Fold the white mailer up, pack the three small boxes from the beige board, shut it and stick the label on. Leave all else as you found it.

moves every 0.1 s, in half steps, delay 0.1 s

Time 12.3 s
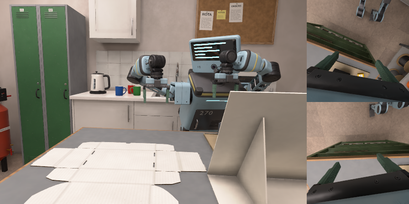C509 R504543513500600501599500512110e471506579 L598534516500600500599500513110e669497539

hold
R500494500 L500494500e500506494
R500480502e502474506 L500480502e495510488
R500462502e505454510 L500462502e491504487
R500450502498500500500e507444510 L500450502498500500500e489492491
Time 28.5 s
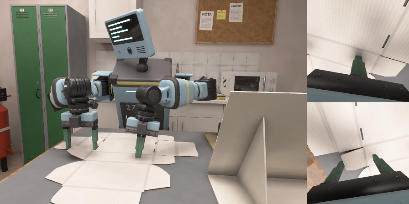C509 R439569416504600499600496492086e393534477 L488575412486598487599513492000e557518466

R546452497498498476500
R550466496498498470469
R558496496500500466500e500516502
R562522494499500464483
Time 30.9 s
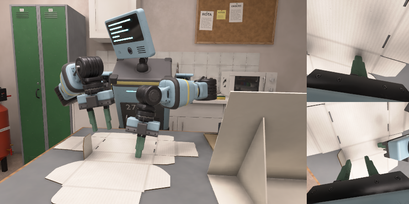C509 R458552415518598498598482492041e404527473 L488575412486598487599513492000e557518466

hold
hold
hold
R502508496496500502488e494494500 L496504500
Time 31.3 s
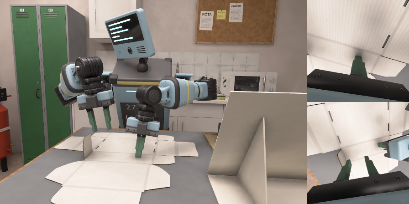C509 R458552415518598498598482492041e404527473 L488575412486598487599513492000e557518466

R504514496492502505476e490502503 L500490500502500500521
R506516498490502505500 L516482499504500498500
R506516502490500503488 L540480497506500496538
R506522500488500503500 L552486496508500493500
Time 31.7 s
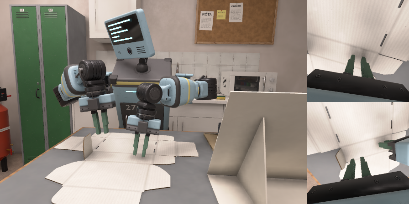C509 R458555415516598492598484492010e403527473 L490572412487599489599512492026e557517466

R506530498490502505495 L554494496510500493530
R504544500492502503500 L554500496510500493500
R504554500494500502500 L556502496510500493528
R502560500 L556502496510500493500
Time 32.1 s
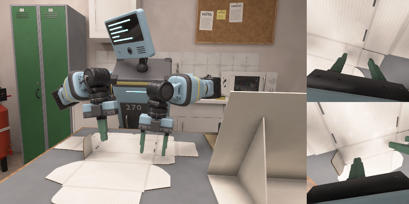C509 R460563415513598485599485493000e400532474 L502571411492600496599508493070e562516466

R502558498 L552506496508500493500
R498554498 L530520498506500496500
R498544500 L506532500
R500526500 L496526500
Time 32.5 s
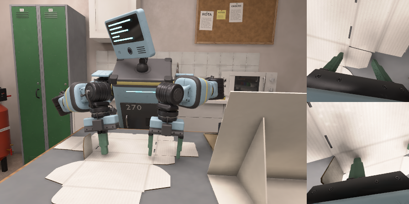C509 R460574414513598485599486493000e399539475 L511574410495600501600505493085e565517467

hold
hold
R500516502 L492506501
R498518502 L488504501
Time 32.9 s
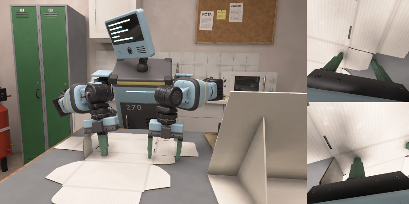C509 R460575414513598484599486493000e399540476 L510575410496600500600504493085e565519467

L484502501500502502500
L482498501
L484486501
L484474501
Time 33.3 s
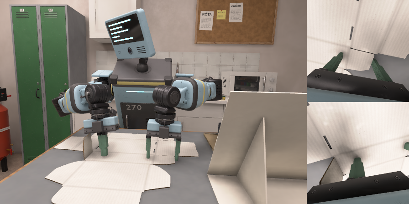C509 R460575414513598484599486493000e399540476 L509575411497600500600503493086e564518467

L484466501
L480464499
L470456500501500510500
R500518502502500500500 L462448503501500518485e494476500
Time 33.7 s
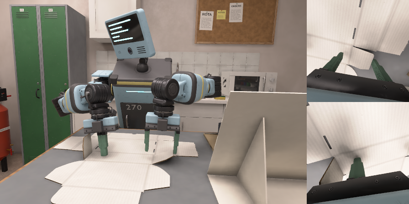C509 R460575414513598484599486493000e399540476 L507568411497600501600504493086e562515467

L454452503502502526500
L450464504502502530471
L440494504504500534500
L434520503504500534483
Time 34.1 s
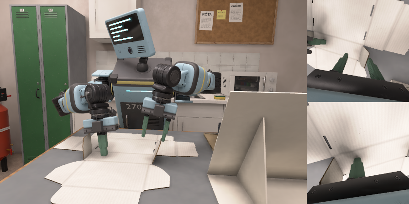C509 R459575415513598484599486493000e399539476 L499557411480598501598520493055e562511467

L440550502504500532500
L450572500504500526500
L464578499501500518500
L470558502499500510500
